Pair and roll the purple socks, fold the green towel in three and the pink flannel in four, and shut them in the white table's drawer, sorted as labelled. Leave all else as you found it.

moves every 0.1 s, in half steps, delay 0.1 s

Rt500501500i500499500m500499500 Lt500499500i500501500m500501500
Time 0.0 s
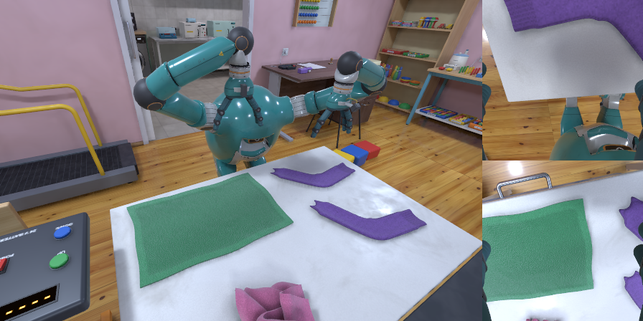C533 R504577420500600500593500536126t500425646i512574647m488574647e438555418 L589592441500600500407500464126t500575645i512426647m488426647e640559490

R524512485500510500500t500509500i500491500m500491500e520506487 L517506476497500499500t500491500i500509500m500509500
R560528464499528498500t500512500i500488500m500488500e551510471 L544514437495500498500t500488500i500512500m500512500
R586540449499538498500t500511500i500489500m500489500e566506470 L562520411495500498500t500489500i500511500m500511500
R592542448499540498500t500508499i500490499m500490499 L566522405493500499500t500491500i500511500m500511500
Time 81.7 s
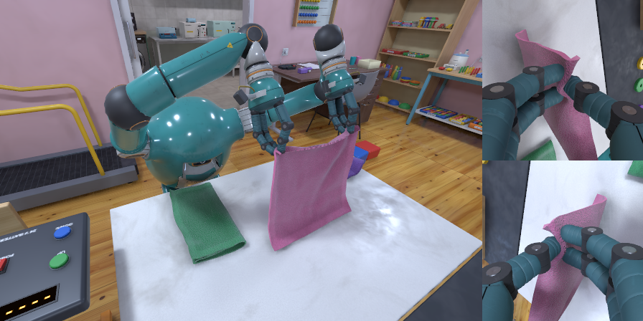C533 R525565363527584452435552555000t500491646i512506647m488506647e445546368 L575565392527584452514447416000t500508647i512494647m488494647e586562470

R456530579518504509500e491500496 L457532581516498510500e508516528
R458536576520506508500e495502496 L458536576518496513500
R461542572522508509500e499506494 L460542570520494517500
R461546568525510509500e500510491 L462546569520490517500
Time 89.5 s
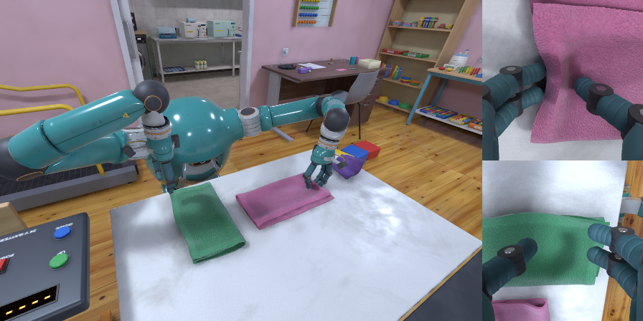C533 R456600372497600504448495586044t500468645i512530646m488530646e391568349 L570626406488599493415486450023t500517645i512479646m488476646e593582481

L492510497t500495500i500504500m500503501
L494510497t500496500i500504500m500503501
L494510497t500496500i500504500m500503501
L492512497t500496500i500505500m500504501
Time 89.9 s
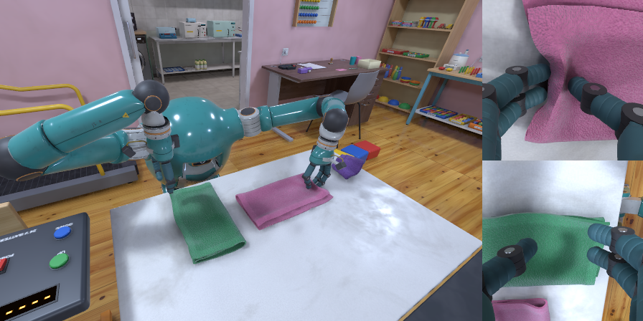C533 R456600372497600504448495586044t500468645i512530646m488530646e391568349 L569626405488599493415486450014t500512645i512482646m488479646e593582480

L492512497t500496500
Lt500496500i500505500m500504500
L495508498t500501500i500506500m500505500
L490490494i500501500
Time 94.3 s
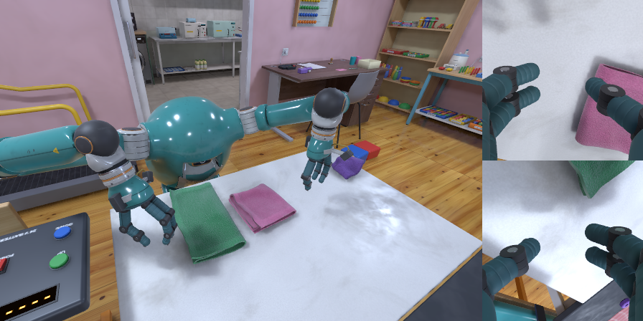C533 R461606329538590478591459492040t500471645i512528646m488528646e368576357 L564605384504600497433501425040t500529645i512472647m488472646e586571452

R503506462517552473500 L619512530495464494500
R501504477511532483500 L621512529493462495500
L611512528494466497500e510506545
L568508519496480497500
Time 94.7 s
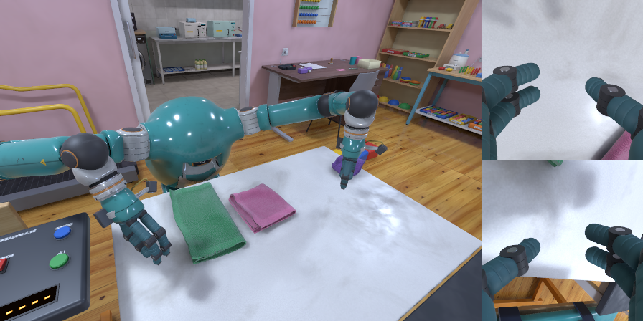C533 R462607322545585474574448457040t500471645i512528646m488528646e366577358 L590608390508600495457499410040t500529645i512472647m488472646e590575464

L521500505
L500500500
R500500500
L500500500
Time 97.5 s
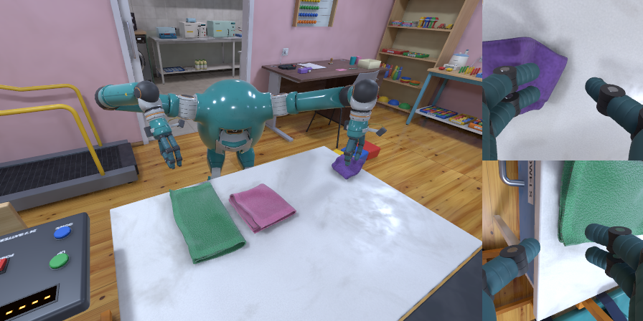C533 R451607406533585459553448433040t500471645i512528646m488528646e374578471 L605609422507599491434498425040t500529645i512472647m488472646e623575494

B474532476
B475530477
B477528479
B479525481
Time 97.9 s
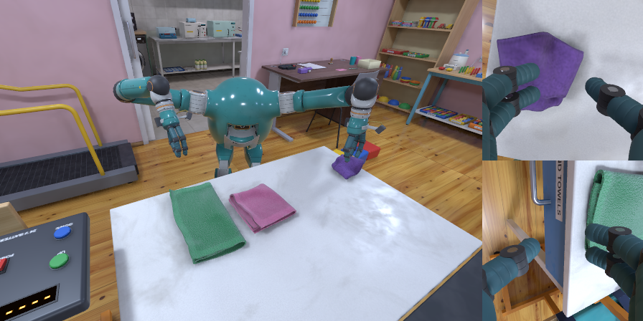C533 R453607422529585457548448429040t500471645i512528646m488528646e381578494 L607609428506599490428498430040t500529645i512472647m488472646e630575498

B481523483
B484520485
B487516488
B489513490
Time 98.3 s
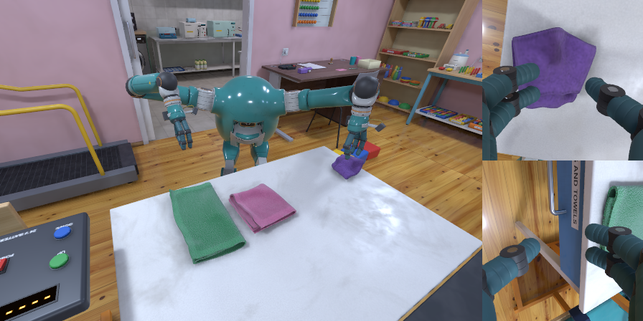C533 R455607435527585455544448427040t500471645i512528646m488528646e388578512 L610609432506599490425498434040t500529645i512472647m488472646e637575501

B492510493
B494506495
hold
hold
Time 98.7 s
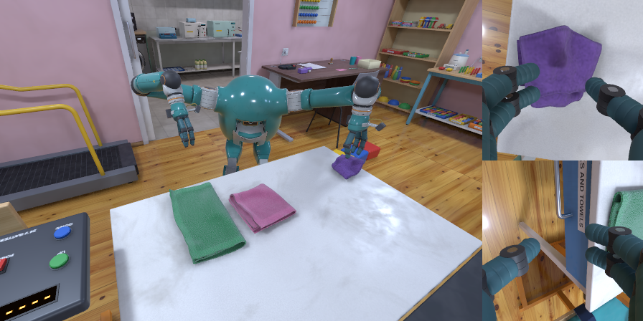C533 R455607438526585455543448426040t500471645i512528646m488528646e390578517 L610609433506599490423498436040t500529645i512472647m488472646e639575502

hold
hold
hold
hold
R511546483495500498500t500501500i500499500m500499500 L501504502t500502500i500498500m500498500
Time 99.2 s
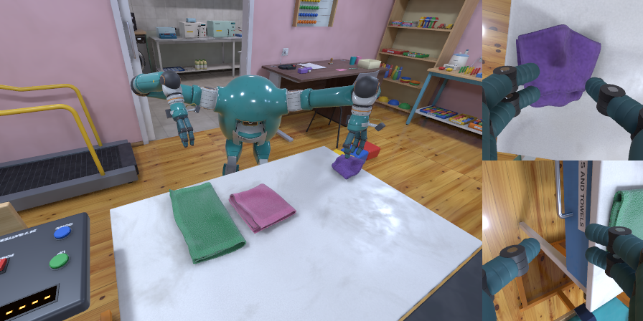C533 R455607438526585455543448426040t500471645i512528646m488528646e389578517 L610609433506599490424498436040t500529645i512472647m488472646e639575502

R524592465490502494500t500502500 L501508506t500510500i500490500m500490500
R528612458489502492500t500508498i500494499m500494499 L501514506t500518500i500482500m500482500
R528608458487500493500t500501500i500499500m500499500 L502518504t500525500i500475500m500475500
R528604458488500495500t500508498i500493499m500493499 L501524502t500528500i500472500m500473500
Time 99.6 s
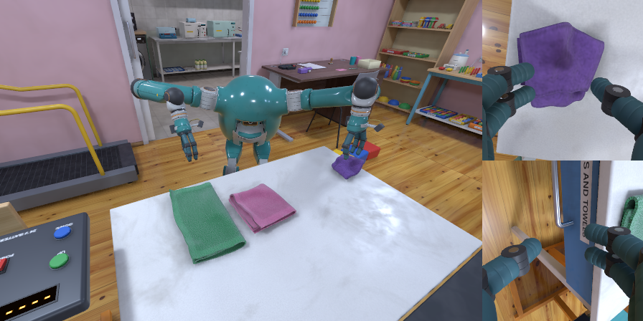C533 R460626431529581449540441430033t500475644i512525646m488526646e390583513 L610611434506599490424498436063t500541646i512461647m488461647e640576503

R527598457491502496500t500499502i500500501m500499501e514526461 L500528500t500520500m500480500
R526586455494502497500t500504500i500497500m500497500 L500532500
R524570458495500498500t500497502i500502501m500501501 L500534500
R517560471t500498500m500501500 L500532500
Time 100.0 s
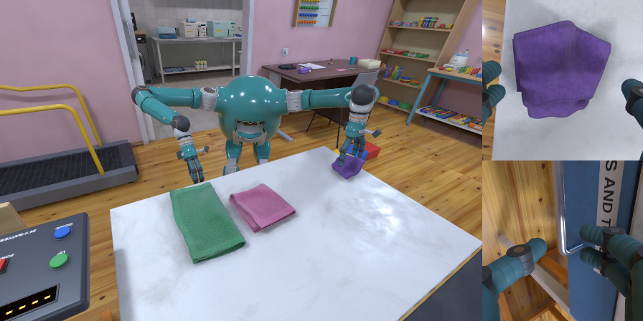C533 R466646421531577444538436433029t500477645i512523646m488523646e394589503 L610618434506599490423498436109t500564646i512437647m488438647e641578504

R510550481 L500532500
R503542489t500498500 L500532500
R501536497 L500532500
R500520500 L500520500
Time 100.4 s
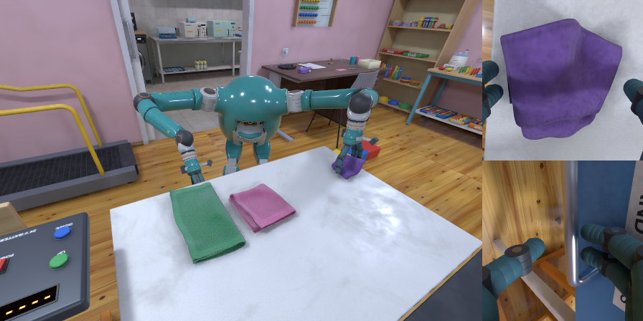C533 R468657418532576444538436433032t500475645i512524647m488524646e396594500 L610625434506599490424498436110t500565646i512437647m488437647e642580505

hold
R500500500
hold
Rt500504500i500495500m500496500 Lt500495500i500503500m500503500
R501498497t500505500 Lt500487500i500511500m500511500
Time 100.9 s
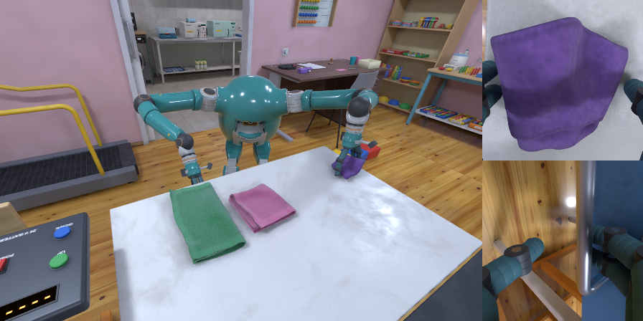C533 R468659418532576444538436434033t500475645i512524647m488524646e396594499 L610626434506599490423498436110t500565646i512437647m488437647e642580504

R503494496t500505500i500494500m500496500
R503494494t500505500i500494500m500496500 Li500511499m500512500
R503494494t500505500i500495500m500496500 Lt500496500i500511500m500513501
R503494494t500505500i500494500m500496500 Lt500497500i500512500m500513501
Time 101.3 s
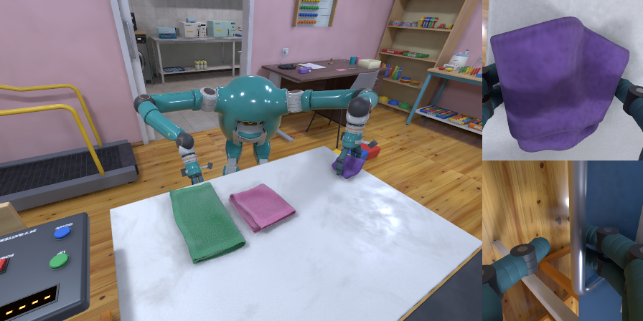C533 R469658417532576444538436433021t500481645i512517647m488519646e396594499 L610626434506599490424498436089t500553646i512448647m488444646e642580504

R503494494t500505500i500494500m500496500 Lt500496499i500512500m500514500
R503494494t500505500i500494500m500496500 Lt500494499i500512500m500513500
R503494494t500505500i500494500m500496500 Lt500492500i500512500m500512500
R502494495t500505500i500494500m500496500 Lt500492500i500512500m500513500
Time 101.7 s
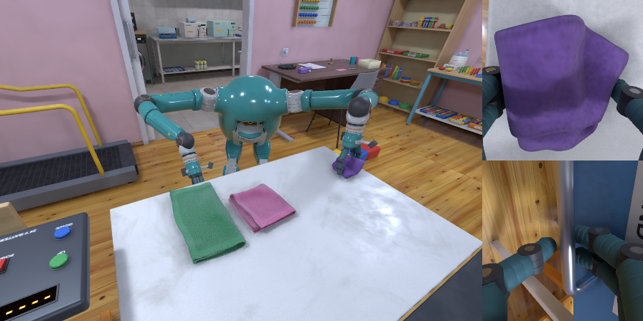C533 R470656416531576444538436434009t500487645i512511647m488515646e397594498 L610626434506599490424498436071t500548645i512462647m488455646e642580504

R503496496t500505500i500494500m500496500 Lt500492500i500512500m500512500
R503498496t500505500m500495500 Lt500491500i500511500m500512501
Rt500505500m500495500 Lt500488500i500505500m500512501
Rt500500499m500495500 Lt500488500i500505500m500512500
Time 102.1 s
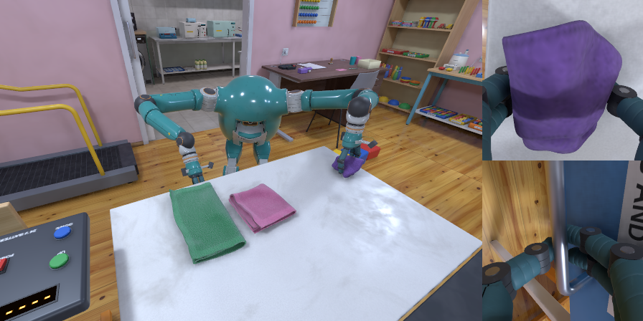C533 R470656415531577444538436433000t500492646i512505647m488510646e398594497 L610626434506599490424498436051t500538645i512475647m488465646e642580504

Rt500499500m500495500 Lt500488500m500512500
Rt500504498i500497498m500499499 Lt500495499i500506499m500504499
R499498503t500513495i500491496m500494497 Lt500485496i500515496m500512497
R492500515t500522489i500484492m500488493 Lt500476491i500523492m500519494
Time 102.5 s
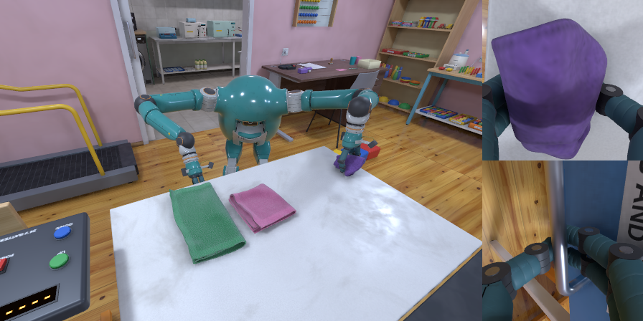C533 R470656415531576444538436434000t500492645i512503646m488506646e398594497 L610626434506599490423498436033t500527645i512479647m488474646e642580504

R483498529t500526484i500480489m500483491
R473498548504500498500i500478487m500482490 Lt500488495i500513496m500511497
R465494563505498497500t500522486i500476487m500481490 L499498503t500496500i500508499m500503501
R458494576506498499500 Lt500502502i500504501m500497503
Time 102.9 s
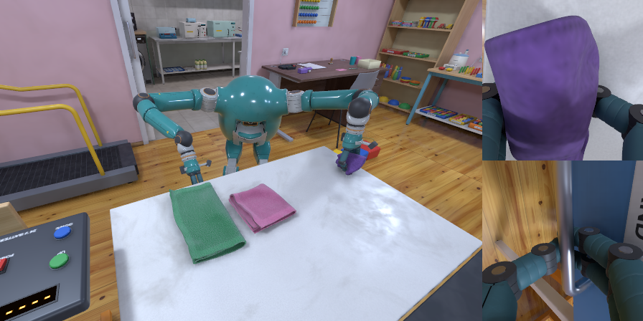C533 R467657421532577445538436433000t500498644i512504646m488505645e395593501 L610627434506599490424498436008t500514641i512489644m488488643e643580505

R455494582508498498500 Lt500505503i500501501m500495503
R452494586510498497500 Lt500503502i500502501m500496502
R451494588510498497500 Lt500500501i500503500m500497501
R451494588510496497500 Lm500498501
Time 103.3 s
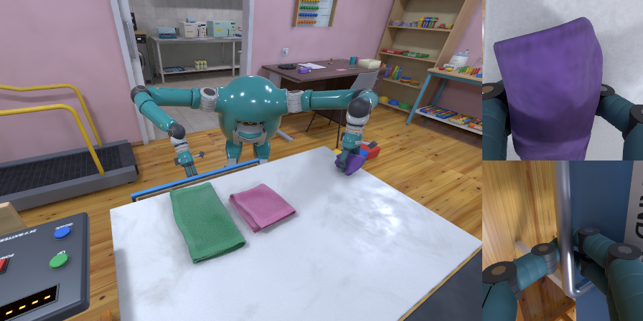C533 R456656439535580451537440429000t500498644i512503647m488504645e386587520 L610627434506599490424498436015t500519645i512489647m488486645e643580505

R451494588512496496500t500520487i500476486
R451494588512498496500 Lt500499500
R453494588510498497500
R453494588509496495500e495476599
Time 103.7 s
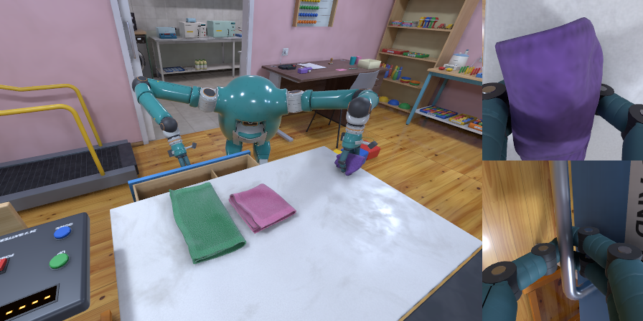C533 R447656457538582457537444426000t500498644i512503647m488504645e383581538 L610627434506599490424498436014t500519645i512489647m488486645e643580505

R453494588511496494500m500484491 L499496503
R453494588512496496500 L499476503t500499500
R453494588510496497500 L496454502i500502500
R457494583508498498500 L482448505
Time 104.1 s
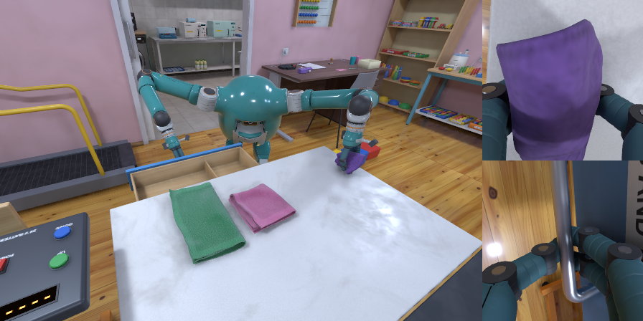C533 R437656474541584464538449423000t500498644i512503647m488503644e384577557 L610622434506599490424498436015t500520646i512489647m488484646e642579504

R461494577508498498500t500520488i500475485 L464454510
R466494565506498499500e520502573 L447464514
R472494555506498499500 L430468516e476480479
R483494536 L420472519t500499500
